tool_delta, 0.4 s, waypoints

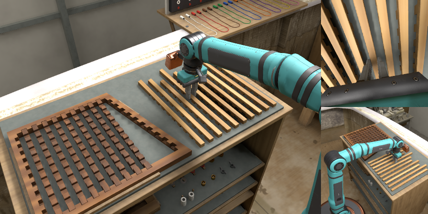R 107 753 897, 0 100 0, -84 0 -55, 17. Camera 788, -1 67 74, 100 2 0

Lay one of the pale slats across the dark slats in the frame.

R508519461500500508483
